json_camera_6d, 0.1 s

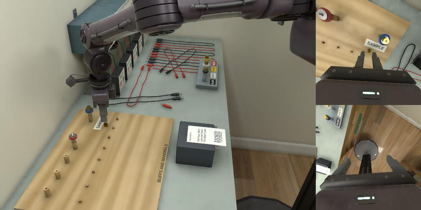R 480 -300 977, -1 82 58, 93 -20 30, 110. L -183 36 947, -2 81 58, -13 -58 81, 23. Base. Camera 635, 1 -82 -58
{"right": {"position": [0.480, -0.300, 0.977], "rotation": [-0.356, -0.541, 0.762, 0.934, -0.198, 0.296], "gripper": 0.110}, "left": {"position": [-0.183, 0.036, 0.947], "rotation": [-0.992, 0.060, -0.113, -0.127, -0.579, 0.806], "gripper": 0.023}, "base": [0.000, 0.000, 0.000]}

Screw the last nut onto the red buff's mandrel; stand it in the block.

{"right": {"position": [0.480, -0.300, 0.977], "rotation": [-0.356, -0.540, 0.762, 0.934, -0.197, 0.297], "gripper": 0.110}, "left": {"position": [-0.180, 0.041, 0.955], "rotation": [-0.994, 0.051, -0.098, -0.109, -0.579, 0.808], "gripper": 0.023}, "base": [0.000, 0.000, 0.000]}
